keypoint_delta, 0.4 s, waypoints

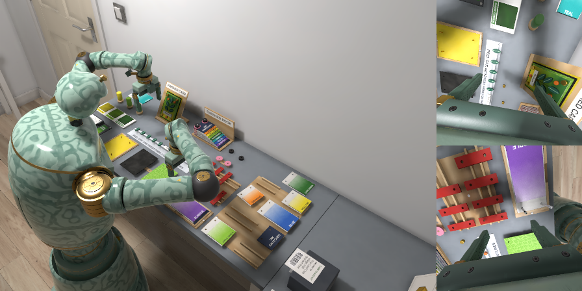R -142 1016 970, 1 100 -2, -66 -1 -75, 88. L -313 937 1327, 0 100 1, 65 -1 76, 110. Base. Camera 1096, 0 67 74, 100 0 0

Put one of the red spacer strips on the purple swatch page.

R539529521500499502499500503 L500500500 B500500500
